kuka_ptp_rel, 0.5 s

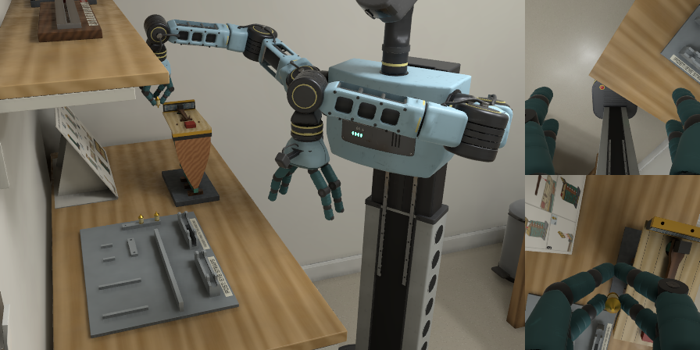R joints 64 123 -59 86 -91 96 -14, 179 -716 316, -9 -24 -97, -94 34 0, 0, tips 18 -5 130, 19 8 130, -19 13 131, -19 -13 131. L joints 104 18 -85 83 -78 101 -23, 474 29 311, 0 0 -100, 0 -100 0, 112, tips 19 66 131, 19 -66 131, -19 -66 131, -19 66 131. Torso joints 763. Base. Camera 1321 580 822, -72 -56 -41, -61 79 -1

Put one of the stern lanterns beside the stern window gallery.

R: PTP_REL {A1 0.09, A2 0.32, A3 -0.13, A4 0.05, A5 -0.08, A6 -0.08, A7 0.38}
R: GRIP(0.6)
L: PTP_REL {A1 0.01, A2 0.05, A3 0.02, A4 0.11, A5 0.01, A6 0.00, A7 0.06}
